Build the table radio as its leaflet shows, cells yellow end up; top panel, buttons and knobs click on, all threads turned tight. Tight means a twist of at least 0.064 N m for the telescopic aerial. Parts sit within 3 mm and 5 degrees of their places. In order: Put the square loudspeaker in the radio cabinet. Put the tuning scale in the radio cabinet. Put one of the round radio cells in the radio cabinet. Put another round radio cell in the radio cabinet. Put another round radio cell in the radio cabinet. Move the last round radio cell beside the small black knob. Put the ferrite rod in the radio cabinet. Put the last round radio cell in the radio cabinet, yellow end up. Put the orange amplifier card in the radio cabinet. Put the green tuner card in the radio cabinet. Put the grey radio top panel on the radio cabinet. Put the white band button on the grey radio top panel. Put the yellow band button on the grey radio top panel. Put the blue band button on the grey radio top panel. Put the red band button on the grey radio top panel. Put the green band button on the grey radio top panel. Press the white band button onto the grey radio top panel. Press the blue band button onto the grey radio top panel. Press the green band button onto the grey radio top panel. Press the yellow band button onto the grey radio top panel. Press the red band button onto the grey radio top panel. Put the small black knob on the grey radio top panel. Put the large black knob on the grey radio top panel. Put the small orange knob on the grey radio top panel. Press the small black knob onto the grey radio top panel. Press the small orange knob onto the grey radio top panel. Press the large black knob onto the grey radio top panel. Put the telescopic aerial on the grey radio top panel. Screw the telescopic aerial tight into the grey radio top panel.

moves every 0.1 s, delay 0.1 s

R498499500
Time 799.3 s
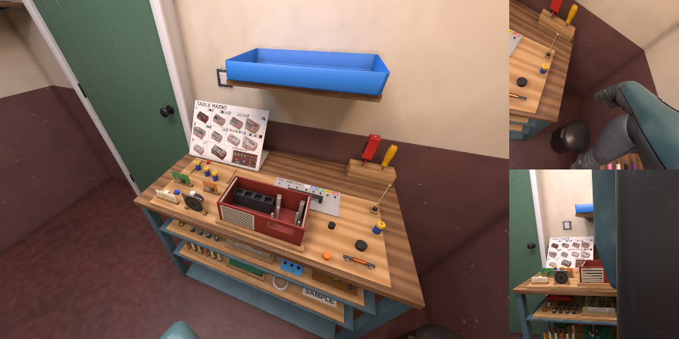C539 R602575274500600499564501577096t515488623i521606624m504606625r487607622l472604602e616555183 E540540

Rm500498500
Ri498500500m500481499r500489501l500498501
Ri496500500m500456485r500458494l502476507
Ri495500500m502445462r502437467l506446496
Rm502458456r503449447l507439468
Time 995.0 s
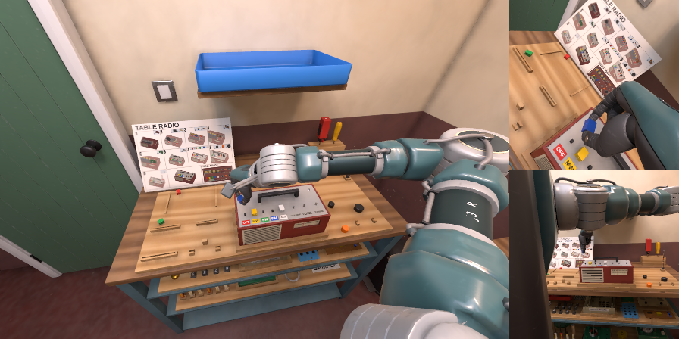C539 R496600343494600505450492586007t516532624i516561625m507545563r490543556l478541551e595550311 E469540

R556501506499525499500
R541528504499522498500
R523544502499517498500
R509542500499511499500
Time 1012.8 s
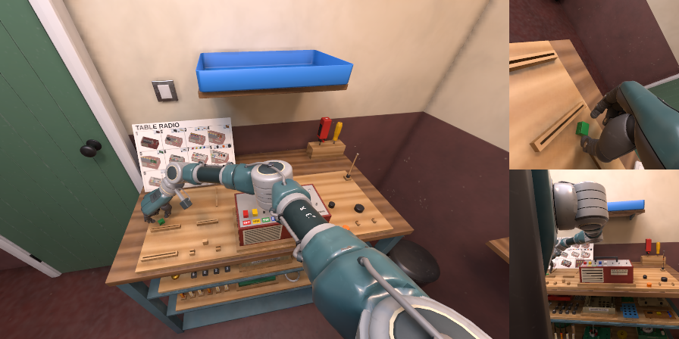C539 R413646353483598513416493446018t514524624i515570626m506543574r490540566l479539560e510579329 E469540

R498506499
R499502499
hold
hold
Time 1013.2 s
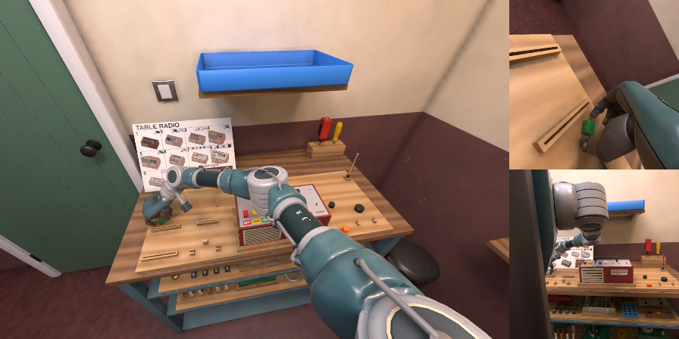C539 R412649353483598513416493446018t515524624i515570626m506543574r490540566l479539560e509580328 E469540

hold
Rt500504501i500494500
hold
Rt500504500i500494500
Rt500506500i500494500
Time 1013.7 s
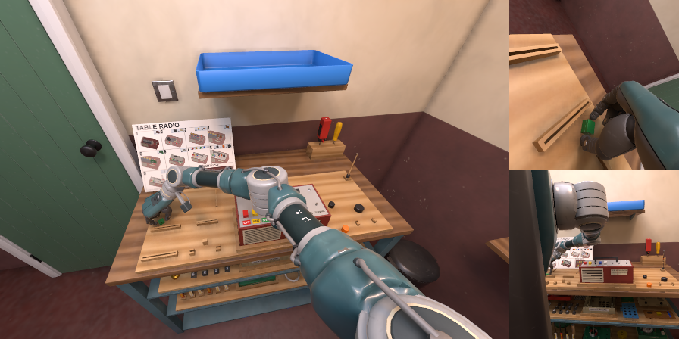C539 R412649353484598513416493446013t515526625i515565626m506543574r490540566l479539560e509580328 E469540

Rt500507500i500494500
Rt500506500i501494500
R500501498t500503499i500497499
Rt501507498i501493498m500500499r500500499l500500499
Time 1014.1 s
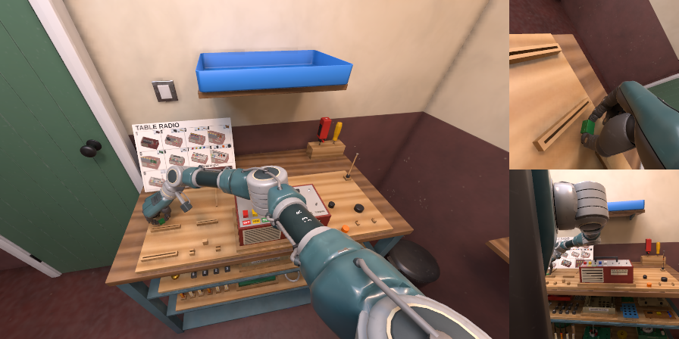C539 R412649354484598513416493446009t515528625i516561626m506543574r490540566l479539560e509580328 E469540

Rt501511496i501490496m500500497r500500497l500500498
Rt502514496i502488496l501500497
R500494498500501500500m500500497r500500497
R500482498500504500500m500500497r500500497l501501497e506487506
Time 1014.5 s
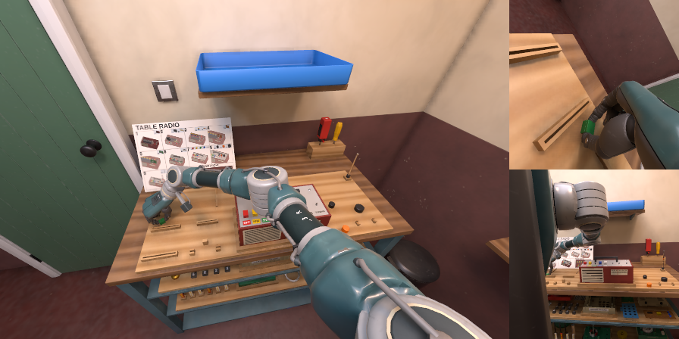C539 R412648353484598513416493446007t515529624i516559625m506544571r490540563l479539557e509580328 E469540

R502466499500510500500t501512497i502490497m500500497r500500497e516473511
R508452497500516500500t500508498i501494498m500500497r500500497l500500498e526460515
R517446496500521501500m500500497r500500497l500500498e536449515
R527448494500524501500i501493498m500500497r500501498l500501498
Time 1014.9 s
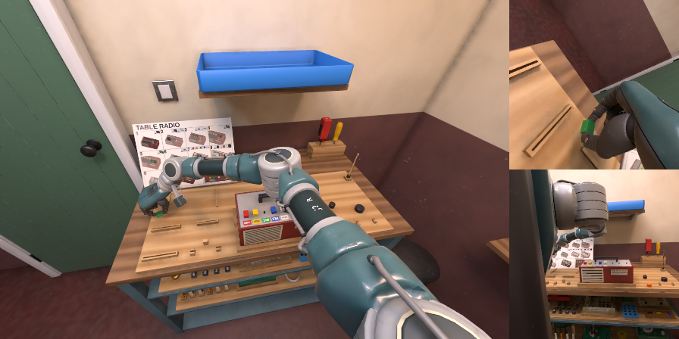C539 R416631353487598517407493465008t515529624i516560626m506544568r490540560l479540554e520564334 E469540

R535456493499526500500t501510498i501490497m500500497
R538467492499525500500t501511498i501489497m500500497r499501498l500501499
R539476492498524500500t501513497i502488496m500501498l500501499e534464497
R544481492498526500500m500501498r500501498e544490497
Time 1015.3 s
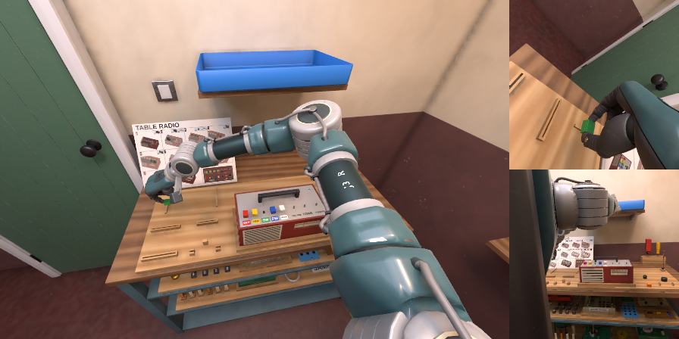C539 R431617351493598520400493499007t515530625i516560626m506544564r490541558l479541552e535542335 E469540

R551481493499531499500i502488496l500501499e550502496
R554480493500533500500r500501499
R552478493500534500500r499501499
R552480493500534499500
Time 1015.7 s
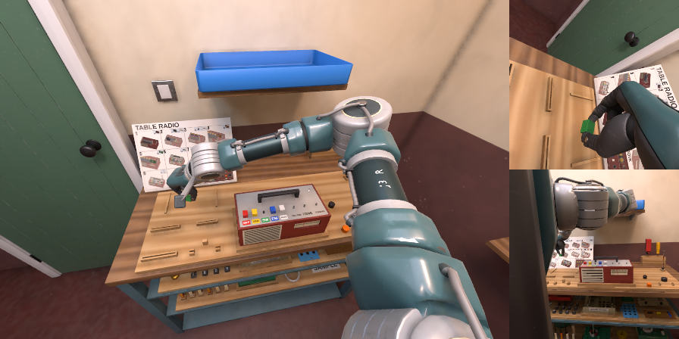C539 R453609349501598521410492543008t515530625i516560626m506545563r490542557l478542551e555542332 E469540

R552481494500533499500
R554481494499533499500e529492488
R555481493499533499500
R556480493499533499500
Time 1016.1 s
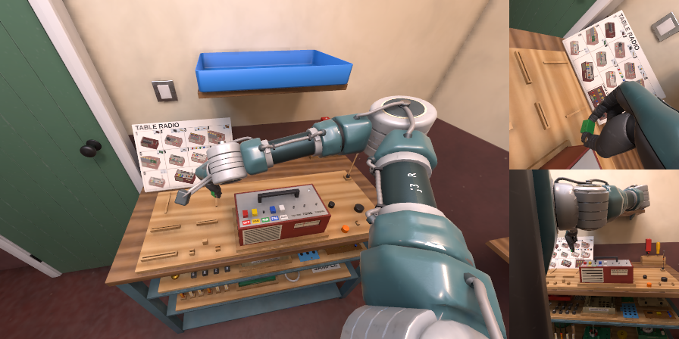C539 R476600347510598518439492579008t515530625i516560626m506545563r490542556l478542551e568539328 E469540

R558482493499533498500
R558493494499532498500
R556509494500530498500e526507487
R544528495499526498500
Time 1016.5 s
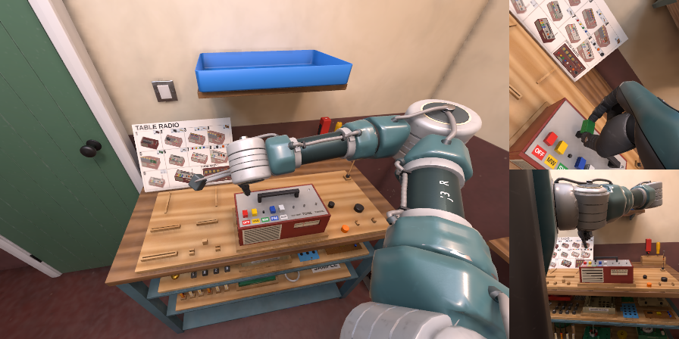C539 R499598345517598511479492597008t515530625i516560626m506545563r490542556l478542551e579541322 E469540

R527542496499523499500
R512544498499517498500t501512497r500501499
R503535499500511498500t501508498i501492498
R500521498500505499500t501507498i501494498m500500501r500501500l500499500
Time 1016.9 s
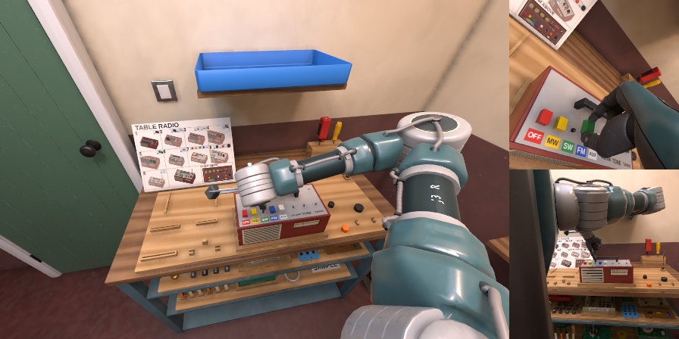C539 R507613344520598506504493600008t515530625i516560626m506545563r490543556l478542551e576546325 E469540

R500510498500502500500t501506498m500499502r500500502l501499501
R500503498m500499503r500499502l501499502
R500501499r500499502
hold
